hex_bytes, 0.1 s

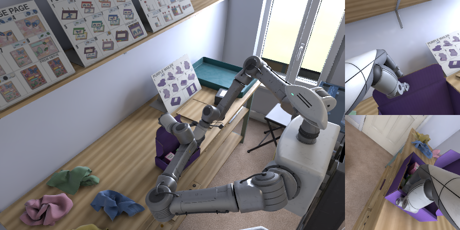R 126 1125 1105, -8 99 8, -68 0 -73, 0, tips 17 40 134, 17 59 136, 7 47 73, -11 44 64. L -38 927 1091, -12 82 57, 63 50 -59, 0, tips 17 -41 134, 18 -54 134, 6 -47 77, -11 -44 68. Base. Camera 1172, -1 62 78, 100 1 0

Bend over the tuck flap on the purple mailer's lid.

8007FD808800800800FFF8008008008008008008008017F480080080080381F7F98B180A837FFF8008008008008008008007FF7EF8008007F1800800800
